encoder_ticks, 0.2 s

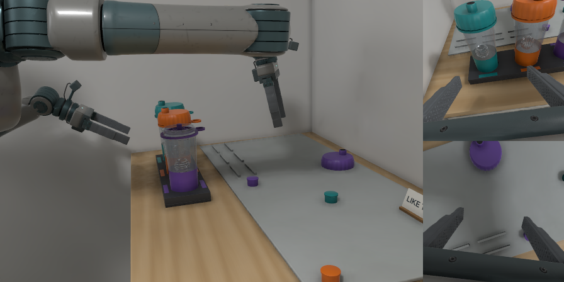R joints 79 64 -79 85 -106 93 104, 616 -582 167, 1 -19 -98, -100 -9 1, 114. L joints 40 26 -65 124 29 -55 23, 528 -105 132, 43 -75 -50, -87 -50 0, 128. Torso joints 794. Base. Camera -540 -792 427, 90 34 -26, 33 -94 -7
2947,2782,1148,3010,846,3112,3230,114,2498,2348,1312,3464,2382,1427,2308,128,794,0,0,2048

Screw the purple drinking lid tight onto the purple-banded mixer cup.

2921,2753,1135,2847,796,3027,3091,114,2498,2348,1311,3464,2382,1427,2308,128,794,0,0,2048
